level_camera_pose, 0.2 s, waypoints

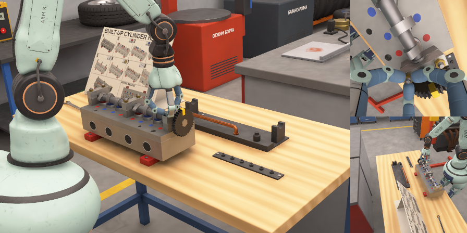R -54 506 1249, 0 100 0, 97 0 -24, 10, tips 0 -14 132, 12 6 133, -11 6 133. Base. Camera 655, -2 38 92, 100 6 0
R487626562500600500597500476010t500500500i500500500m500500500 B500500500

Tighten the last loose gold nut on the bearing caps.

R487627562500600501591500459000t500508496i490495493m509494493
